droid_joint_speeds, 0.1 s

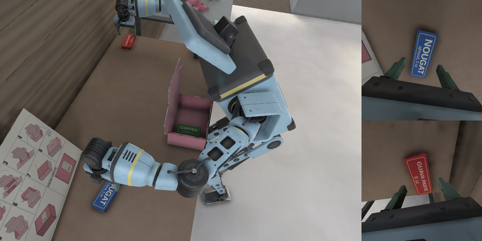R joints 136 66 -106 61 -95 90 -81, 537 -644 853, -4 -20 -98, 97 -24 1, 81. L joints 123 44 -84 71 -93 95 -94, 627 353 851, -1 1 -100, -86 50 1, 80. Torso joints 302. Base. Camera 472 824 1762, -14 -63 -77, -99 14 6

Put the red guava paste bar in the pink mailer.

[-0.13, 0.01, 0.00, -0.04, 0.01, -0.13, -0.02, 0.26, -0.10, 0.03, -0.01, 0.03, -0.04, -0.10, 0.00, 0.28, 0.000, 0.000, 0.000, 0.00]
